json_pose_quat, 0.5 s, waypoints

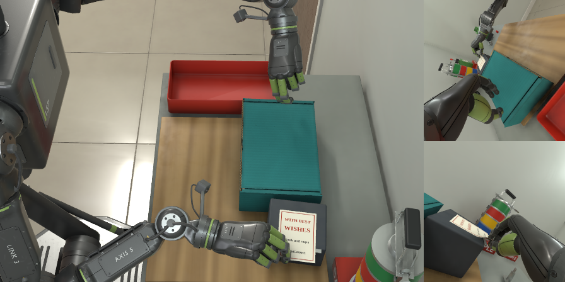R 568 -263 93, 72 -17 -67, 65 -16 74, 0, tips 16 43 124, 24 56 125, 6 53 125, -10 40 63, -21 39 57. L 602 133 149, 35 -9 -93, 24 97 0, 30, tips 15 -24 125, 24 -69 125, 6 -69 125, -10 -40 66, -21 -39 60. Camera 441 -790 1086, -1 63 -77, 100 2 0
{"right": {"position": [0.568, -0.263, 0.093], "rotation": [0.316, 0.718, 0.566, 0.251], "gripper": 0.000, "thumb": [0.016, 0.043, 0.124], "index": [0.024, 0.056, 0.125], "middle": [0.006, 0.053, 0.125], "ring": [-0.010, 0.040, 0.063], "little": [-0.021, 0.039, 0.057]}, "left": {"position": [0.602, 0.133, 0.149], "rotation": [0.180, 0.121, 0.976, -0.022], "gripper": 0.030, "thumb": [0.015, -0.024, 0.125], "index": [0.024, -0.069, 0.125], "middle": [0.006, -0.069, 0.125], "ring": [-0.010, -0.040, 0.066], "little": [-0.021, -0.039, 0.060]}}

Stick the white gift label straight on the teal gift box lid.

{"right": {"position": [0.569, -0.259, 0.165], "rotation": [0.312, 0.717, 0.571, 0.249], "thumb": [0.014, 0.049, 0.122], "index": [0.023, 0.050, 0.123], "middle": [0.006, 0.047, 0.123], "ring": [-0.010, 0.041, 0.058], "little": [-0.021, 0.040, 0.053]}, "left": {"rotation": [0.180, 0.120, 0.976, -0.023], "middle": [0.006, -0.068, 0.125]}}
